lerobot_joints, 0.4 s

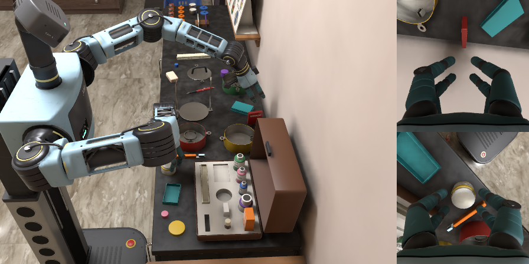R joints 100 -1 -115 98 97 -64 -41, 352 69 53, 0 0 -100, -71 70 0, 53, tips 19 -35 131, 19 35 131, -19 34 131, -19 -35 131. L joints 105 37 -123 65 -88 49 128, 697 318 152, 50 7 -86, -13 99 0, 26, tips 19 21 131, 19 -21 131, -19 -21 131, -19 21 131. Torso joints 709. Base. Camera 421 -831 1013, 3 74 -68, 100 -4 0
{"right_j1.pos": 99.8, "right_j2.pos": -0.8, "right_j3.pos": -115.4, "right_j4.pos": 97.6, "right_j5.pos": 97.1, "right_j6.pos": -63.8, "right_j7.pos": -40.8, "right_grip.pos": 48, "right_thumb_x.pos": 18.6, "right_thumb_y.pos": -34.7, "right_thumb_z.pos": 131.0, "right_index_x.pos": 18.6, "right_index_y.pos": 34.8, "right_index_z.pos": 130.6, "right_middle_x.pos": -18.6, "right_middle_y.pos": 34.5, "right_middle_z.pos": 131.0, "right_ring_x.pos": -18.6, "right_ring_y.pos": -34.6, "right_ring_z.pos": 130.7, "left_j1.pos": 104.8, "left_j2.pos": 37.3, "left_j3.pos": -122.8, "left_j4.pos": 64.7, "left_j5.pos": -87.6, "left_j6.pos": 48.7, "left_j7.pos": 128.1, "left_grip.pos": 24, "left_thumb_x.pos": 18.7, "left_thumb_y.pos": 21.4, "left_thumb_z.pos": 131.3, "left_index_x.pos": 18.6, "left_index_y.pos": -21.0, "left_index_z.pos": 131.1, "left_middle_x.pos": -18.6, "left_middle_y.pos": -21.2, "left_middle_z.pos": 131.0, "left_ring_x.pos": -18.6, "left_ring_y.pos": 21.3, "left_ring_z.pos": 131.1, "t1.pos": 709.0, "forward.pos": 0.0, "left.pos": 0.0, "turn_left.pos": 0.0}

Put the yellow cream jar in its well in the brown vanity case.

{"right_j1.pos": 98.8, "right_j2.pos": -1.1, "right_j3.pos": -116.4, "right_j4.pos": 97.2, "right_j5.pos": 95.9, "right_j6.pos": -62.9, "right_j7.pos": -40.4, "right_grip.pos": 48, "right_thumb_x.pos": 18.6, "right_thumb_y.pos": -34.9, "right_thumb_z.pos": 131.0, "right_index_x.pos": 18.6, "right_index_y.pos": 35.0, "right_index_z.pos": 130.6, "right_middle_x.pos": -18.6, "right_middle_y.pos": 34.4, "right_middle_z.pos": 130.8, "right_ring_x.pos": -18.6, "right_ring_y.pos": -34.4, "right_ring_z.pos": 130.6, "left_j1.pos": 104.8, "left_j2.pos": 37.3, "left_j3.pos": -122.8, "left_j4.pos": 64.7, "left_j5.pos": -87.6, "left_j6.pos": 48.7, "left_j7.pos": 128.1, "left_grip.pos": 23, "left_thumb_x.pos": 18.7, "left_thumb_y.pos": 21.1, "left_thumb_z.pos": 130.8, "left_index_x.pos": 18.6, "left_index_y.pos": -21.5, "left_index_z.pos": 130.8, "left_middle_x.pos": -18.6, "left_middle_y.pos": -21.2, "left_middle_z.pos": 130.6, "left_ring_x.pos": -18.6, "left_ring_y.pos": 21.3, "left_ring_z.pos": 130.7, "t1.pos": 709.0, "forward.pos": 0.0, "left.pos": 0.2, "turn_left.pos": 0.0}
